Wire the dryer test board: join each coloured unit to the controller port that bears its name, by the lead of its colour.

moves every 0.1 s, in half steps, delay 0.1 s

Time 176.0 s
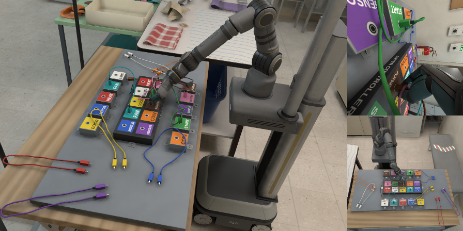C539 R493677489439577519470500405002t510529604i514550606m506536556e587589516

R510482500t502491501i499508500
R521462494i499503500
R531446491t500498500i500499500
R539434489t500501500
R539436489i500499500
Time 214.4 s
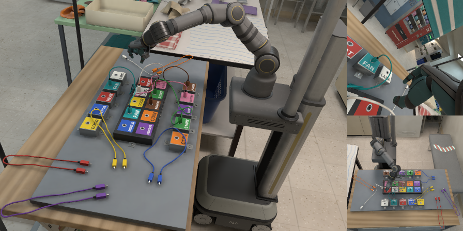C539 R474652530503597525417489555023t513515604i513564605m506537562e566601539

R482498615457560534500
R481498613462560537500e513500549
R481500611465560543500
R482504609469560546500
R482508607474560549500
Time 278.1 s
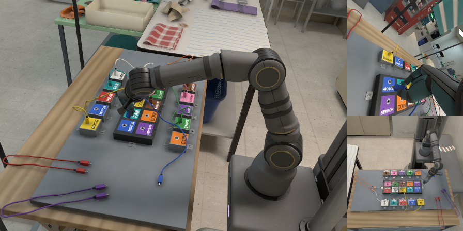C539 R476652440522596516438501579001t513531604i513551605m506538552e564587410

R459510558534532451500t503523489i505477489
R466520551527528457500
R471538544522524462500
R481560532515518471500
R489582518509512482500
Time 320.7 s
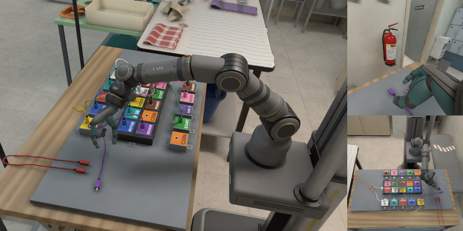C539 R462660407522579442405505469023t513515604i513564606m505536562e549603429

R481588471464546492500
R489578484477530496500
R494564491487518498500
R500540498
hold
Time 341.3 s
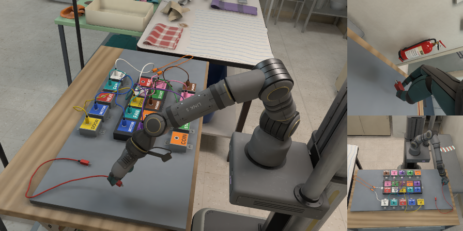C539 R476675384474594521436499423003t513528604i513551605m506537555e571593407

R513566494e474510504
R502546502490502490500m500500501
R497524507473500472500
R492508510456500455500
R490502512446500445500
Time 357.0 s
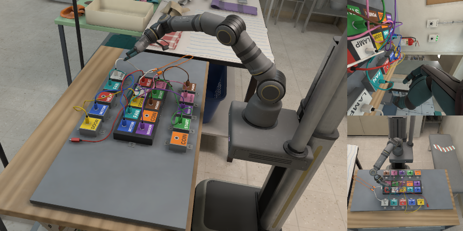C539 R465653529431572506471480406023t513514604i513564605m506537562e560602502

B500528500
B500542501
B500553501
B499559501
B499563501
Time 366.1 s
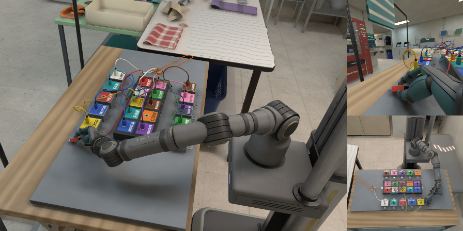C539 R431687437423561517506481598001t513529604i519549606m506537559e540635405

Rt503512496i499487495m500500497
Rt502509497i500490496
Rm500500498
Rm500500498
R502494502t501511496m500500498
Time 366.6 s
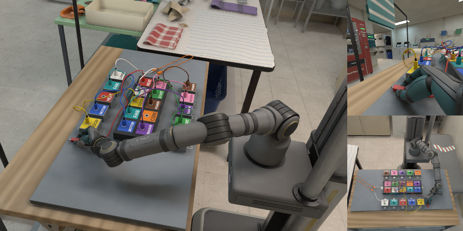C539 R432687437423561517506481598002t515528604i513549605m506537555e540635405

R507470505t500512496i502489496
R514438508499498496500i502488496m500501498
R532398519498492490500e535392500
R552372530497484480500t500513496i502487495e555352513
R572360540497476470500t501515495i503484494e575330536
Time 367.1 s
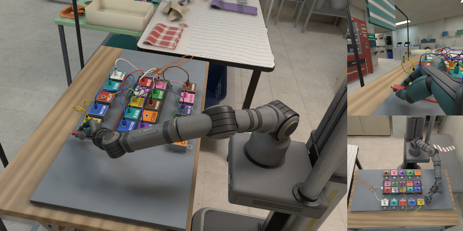C539 R434677438424563515504481598002t515529604i513549605m506538552e542628404

R581362547497470462500t501518493i504482492
R580376551498466456500t501520492i504479491
R572394552500466455500t501523490i503477489
R562414554504466455500t502525488i504475487
R556432553506464454500
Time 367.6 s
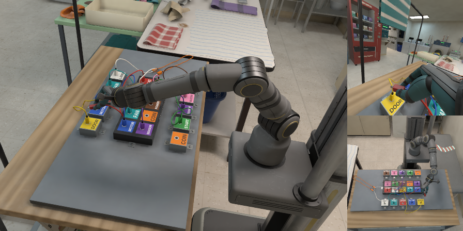C539 R450652447442582500478484596002t515529604i514549605m506538552e558597415

R548450556510462452500
R543468559512462451500t500518493i504481492
R531482564517460448500t499510497i502488496
R524490569523456445500
R513496573529454444500
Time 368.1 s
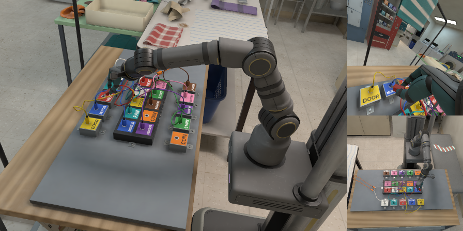C539 R460645459473596497450489586002t515529604i513549606m506538552e565589429

R503498577533452444500t499511496
R487500579539452446500
R475502579544454450500t499513496i502486495
R462502582549454455500t499515494i503484493
R449504582552454458500t500518493i504481492
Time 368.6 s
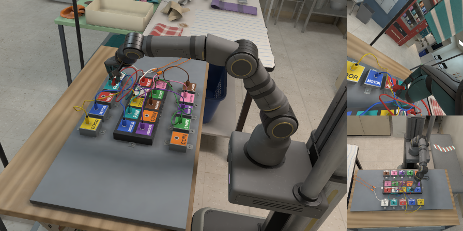C539 R460644475508598519422494563002t515529604i513549606m506538552e556595436

R436510584557452464500t500520491i504479490
R427522582558454470500t501523490i505477489
R430556573553460477500t501525489i505475487
R439592559542468485500
R458614538527480491500
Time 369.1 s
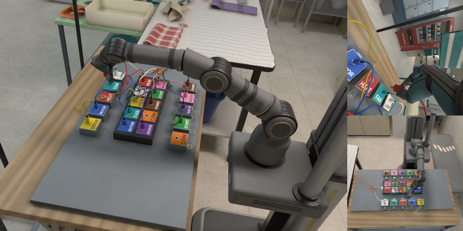C539 R447649492518580557406496535001t515529604i513549605m506538552e542613441

R477614518
R491594506
R498572500t500518493i504481492
R500544500t499511496i502488495
hold
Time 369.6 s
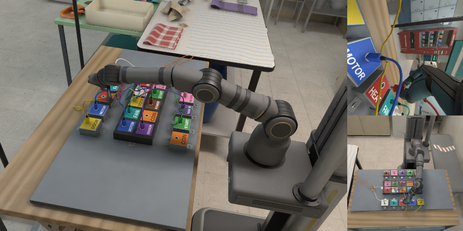C539 R443669495516575565404496528002t515529604i513549605m506538552e537623442

hold
hold
hold
R502504500498500500500
R504510499498500498500
R502514500
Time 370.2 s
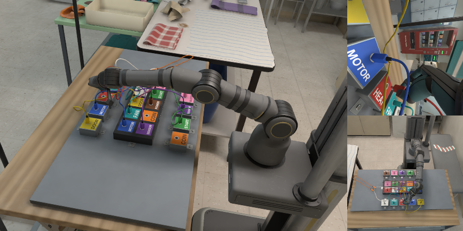C539 R443671495516575565404496528002t514529604i513549605m506538552e537624441

R502514500498500498500
R500512502
R500510502
R500510502
R500508500
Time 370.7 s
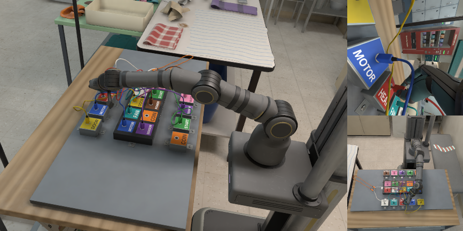C539 R443673495516576563404497528002t514529604i513549605m506538552e537625442

R502508500
Rt501514495i503485494
Rt501516494i503482493
R500504502t502519492i504480491
Rt502521491i504478490
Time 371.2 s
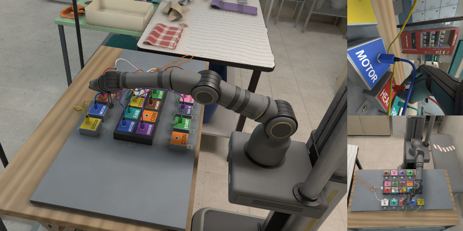C539 R443674495516576564404497528002t513530604i513549605m506538552e537625441

Rt503523490i505475488
Rt503524489i505474487
R502508502t504527486i506471484
R504516501t504529485i506470483
R506522501500498498500
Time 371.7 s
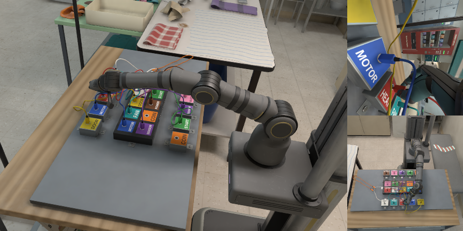C539 R443674495516575564404497528001t513531603i513549605m506538552e537625441

R506524501500494498500
R506524501500488498500
R508526501500480498500
R509526503498472498500
R509526505497466496500
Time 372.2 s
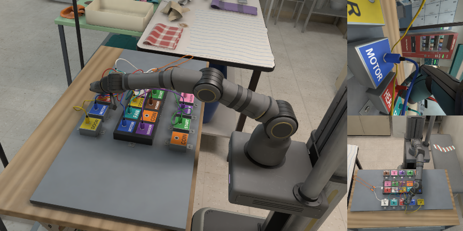C539 R443676495511575565402496520000t510532603i513550606m506538552e537622440

R509522507498462498500
R509522505500460498500
R507516505500466498500
R503506506
R501502504
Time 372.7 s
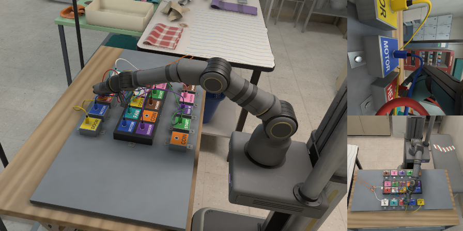C539 R444677495494575566400496496000t510532603i513551606m506538552e541614443

R501502504
hold
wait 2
R501502504t504524488i506471485m500500501
R500498502t503511495i503484493m500499504
Rt501495501i500501499m500499507
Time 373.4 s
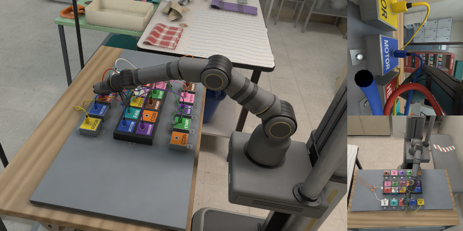C539 R444677495493575565400497493000t512531603i513550606m506538553e543613445

R500498502t501490502i500507500
R502492498t500489502i499508500
R502480489t500492501m499500502
R502462477t500497500i500502500m499500502
R502446467
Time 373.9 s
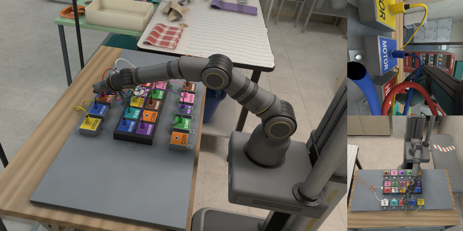C539 R444675494494575565400497493015t513520605i513559605m505537560e543612445

R505438461i500499500m500500502
R505436459
R503454471
R501474484
hold
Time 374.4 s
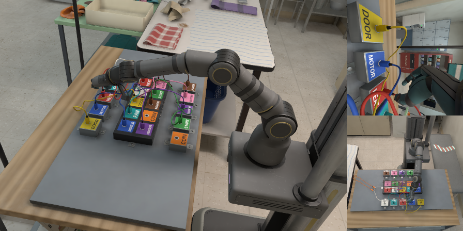C539 R445664487494575565400497493015t513520605i513558606m505537562e547606441

hold
hold
hold
R505474505498502498500t500495500i500505500
R510448510492504499500t500494500i500506500
R521434527482510499500
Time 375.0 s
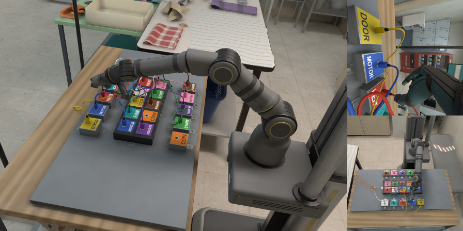C539 R445662487494576565400498494018t513518605i513560606m505537562e547606441

R531442539471514499500
R534458543469514499500
R529474536471512499500
R518486521
hold
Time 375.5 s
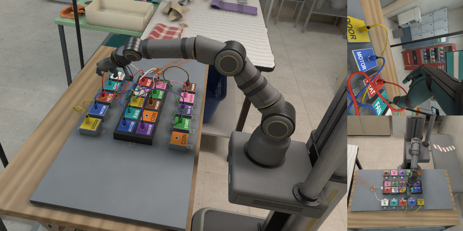C539 R451653493499586551400498503023t513515605i513564606m505537562e552602449

R503498504496502501500
hold
hold
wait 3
R500502500
hold
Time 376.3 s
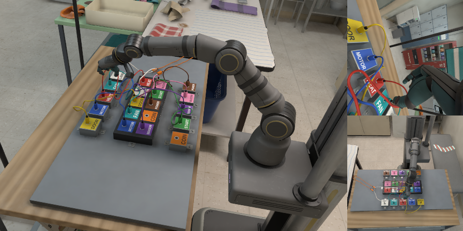C539 R451652494500587549400498504023t513515605i513564606m505537562e552602450

hold
hold
hold
B500496500
B500484500
B500468500
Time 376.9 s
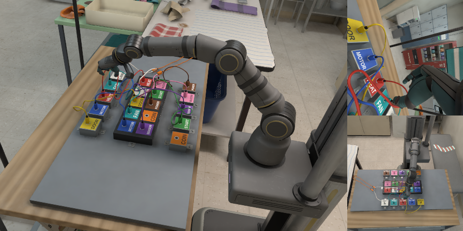C539 R451653494500587549400498504023t513515605i513564606m505537562e552602451

R501500508500500500500 B500454500
B500445500
B499444500
B499449500
B500460500
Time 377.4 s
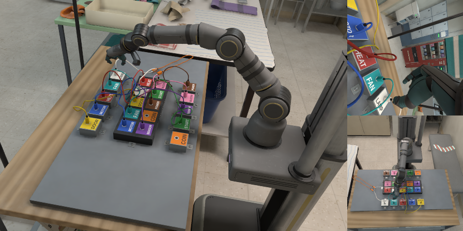C539 R455653520500587549400498504023t513515605i513564606m505537562e556602473

B500476500
hold
R501498494
hold
hold
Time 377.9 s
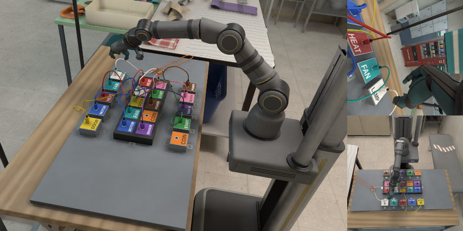C539 R457653527500587549400498504023t513515605i513564606m505537562e558602484

hold
hold
hold
R513496516488506500500
R529494536474514503500
R549494560454522504500
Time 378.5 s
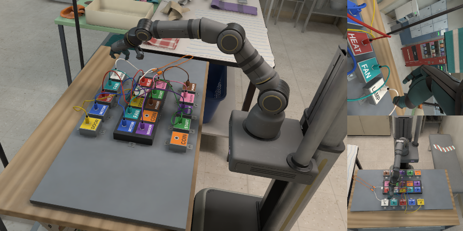C539 R458653528501588547400498506023t513515605i513564606m505537562e558602484

R564494576443528508500
R574496587433532512500
R577496592430534516500
R579498592430536520500
R581500591431536522500
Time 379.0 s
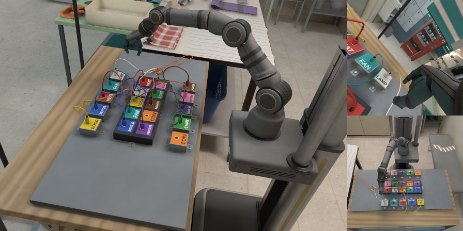C539 R471652543500600507404498527023t513515605i513564606m505537562e565602497

R581502589433536526500
R583512589434534530500
R581526589437534533500
R582544587438536537500
R580568584440536541500
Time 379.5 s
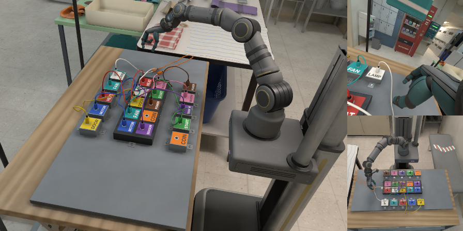C539 R486655559477591464414498550023t513515605i513564606m505537562e577605511

R577588578442536543500
R564600566452530539500
R549600548463524533500
R527588528479516520500
R512568512490508510500
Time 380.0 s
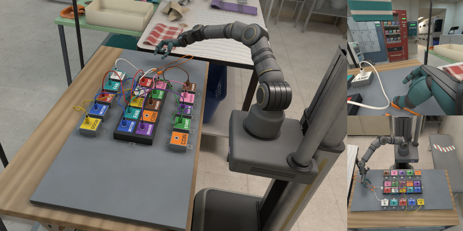C539 R498671573447564445427498568023t513515605i513564606m505537562e591617525

R503542504
R500522500
hold
hold
hold
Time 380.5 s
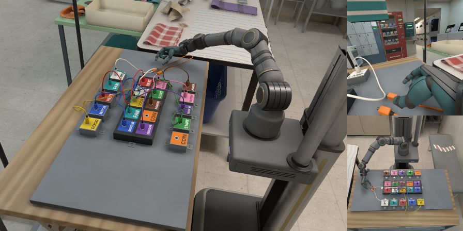C539 R499678574444561444429498570023t513515605i513564606m505537562e593623528

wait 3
R498498498
hold
hold
R487518486t500506500i500494500
R475536474498500498500
R470548469t500506500i500494500
R473546474t500505500i500494500
R483534483t500505500i500494500
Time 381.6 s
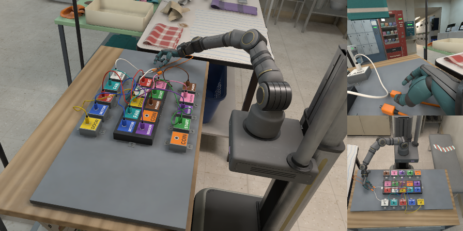C539 R496683571444561444429499570015t513520605i513559606m505537562e592624528

R490522492t500505500i500494500
Rt500505500i500494500
Rt500505500i501494500
Rt500505500i501493500
Rt500504499i501495499
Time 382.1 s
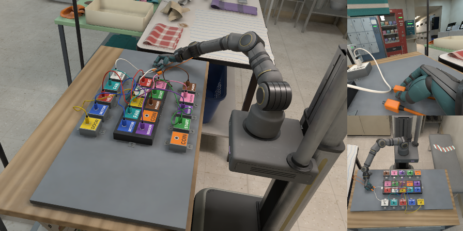C539 R494687568444561444429499570004t513527605i513550606m505537562e591627529

Rt501512496i502487495m500500498
Rt502519492i504480490m500500497
Rt502522490i504479489
Rt501519493i503483492m500500497
R499486496t501512496i502490496
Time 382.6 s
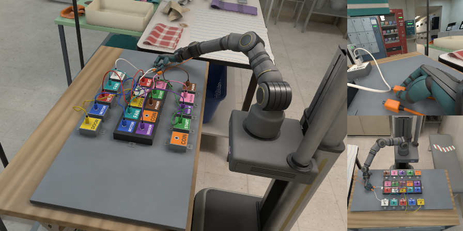C539 R494687568444561444429499570002t513528604i513547605m505537560e591627529

R499460492502500498500i500489495m500500497
R496424478505498495500t503512496
R493390459510496490500m500500498
R489370437517492483500i502488496m500500498
R488362419523490478500t503514495i502485494m500500498
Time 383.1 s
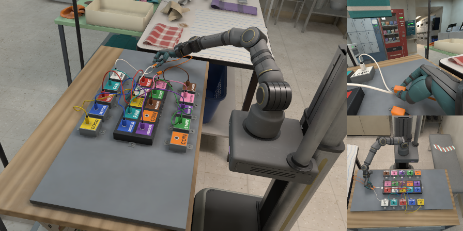C539 R494678566446563445428499570002t512528604i513549605m505537556e592619526

R485366405530488472500t503517494i503483493m500500498
R485376391535486469500t503519492i504480491m500501498
R481392378542484464500t503522491i504478490
R480412363548482461500t504524489i505476488
R478436354554480460500t504525489i505475487
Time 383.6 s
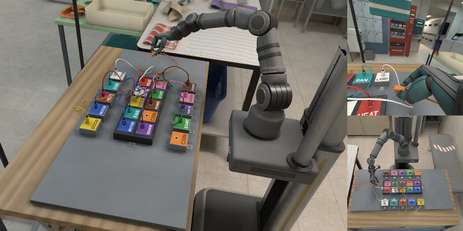C539 R492653547464582456423499563002t513529604i513548605m505538553e589594505

R478462350556480462500
R478480352557480464500
R479490357557480466500
R480494363555482468500
R482496363558482470500
